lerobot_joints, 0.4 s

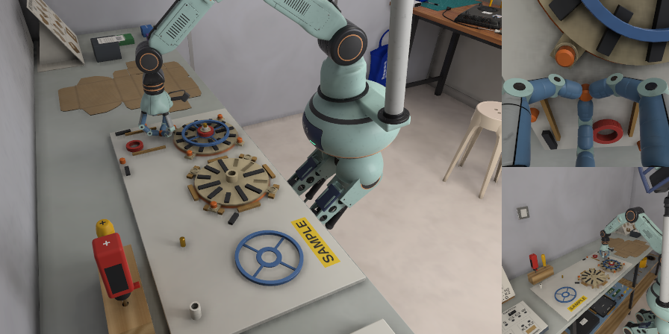R joints 4 38 86 1 45 -66, 542 -43 22, 0 0 -100, 49 87 0, 11, tips 0 -13 131, 12 7 131, -12 7 131. Torso joints 224. Base. Camera 603 1040 678, -25 -76 -60, -95 32 0
{"j1.pos": 4.4, "j2.pos": 38.4, "j3.pos": 86.3, "j4.pos": 1.4, "j5.pos": 45.4, "j6.pos": -66.1, "grip.pos": 8, "thumb_x.pos": 0.0, "thumb_y.pos": -12.9, "thumb_z.pos": 131.1, "index_x.pos": 11.9, "index_y.pos": 6.5, "index_z.pos": 131.3, "middle_x.pos": -11.8, "middle_y.pos": 6.8, "middle_z.pos": 131.5, "t1.pos": 223.9, "forward.pos": 0.0, "left.pos": 0.0, "turn_left.pos": 0.0}

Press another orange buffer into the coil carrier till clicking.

{"j1.pos": -1.2, "j2.pos": 33.5, "j3.pos": 90.4, "j4.pos": 0.0, "j5.pos": 45.9, "j6.pos": -62.7, "grip.pos": 0, "thumb_x.pos": 0.0, "thumb_y.pos": -4.3, "thumb_z.pos": 124.7, "index_x.pos": -1.1, "index_y.pos": -0.4, "index_z.pos": 121.3, "middle_x.pos": 1.3, "middle_y.pos": -0.6, "middle_z.pos": 121.5, "t1.pos": 223.9, "forward.pos": -0.1, "left.pos": 0.1, "turn_left.pos": 0.0}
